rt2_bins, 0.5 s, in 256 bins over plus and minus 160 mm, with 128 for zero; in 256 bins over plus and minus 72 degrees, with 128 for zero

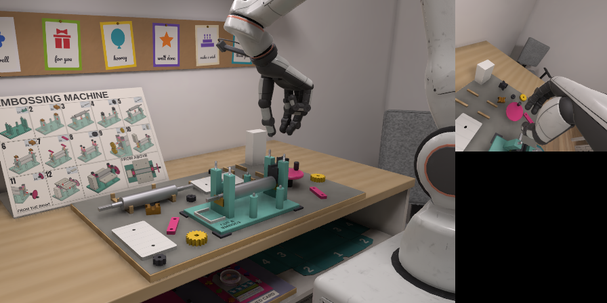R 559 -123 193, 0 -1 -100, -4 -100 1, 30, tips 21 41 176, 33 92 178, 8 92 178, -14 57 94, -31 56 85. Base. Camera -160 634 415, 75 -61 -27, -63 -78 2

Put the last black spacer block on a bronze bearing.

0 186 57 127 129 128 122 198 128 128 128 128 128 128 128 128 128 128 128 128 128 128 128 128 128 128
